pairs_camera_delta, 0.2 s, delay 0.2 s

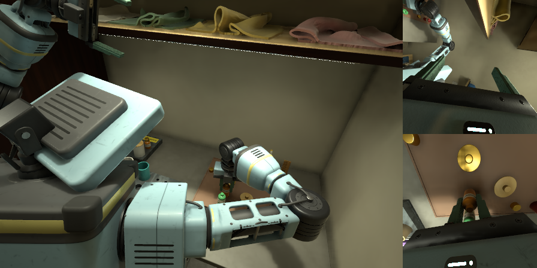R 103 224 873, -3 82 57, 98 13 -13, 29. L -192 -250 504, 91 40 2, 34 -75 -57, 110. Base. Camera 734, 3 -82 -57

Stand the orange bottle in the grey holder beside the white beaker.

R: position x=-37 y=-28 z=-27 grip=-5 | L: position x=+0 y=+0 z=+0 | base forward=+0 left=+0 turn_left=+0.0
